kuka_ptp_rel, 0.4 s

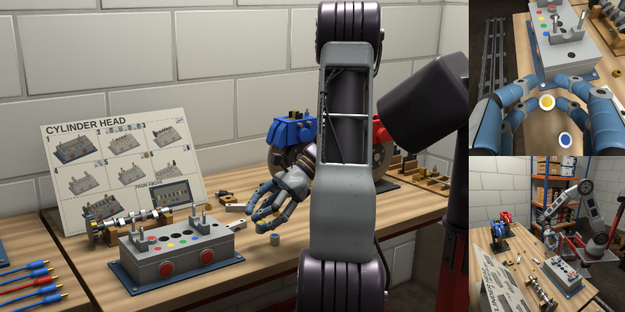R joints 106 24 117 44 74 -56, 372 -413 96, 74 17 -65, 24 -97 1, 19, tips 18 -18 147, 18 17 147, -18 19 147, -18 -19 148. Torso joints 277. Base. Camera 550 650 591, -11 -95 -30, -99 12 -1

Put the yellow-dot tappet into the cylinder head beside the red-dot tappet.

PTP_REL {A1 -4.84, A2 -9.06, A3 0.56, A4 3.44, A5 1.99, A6 10.32}
GRIP(18.6)
SET_thumb({thumb_x 0.0, thumb_y 1.2, thumb_z -0.7})
SET_ring({ring_x 0.0, ring_y 2.1, ring_z -1.6})
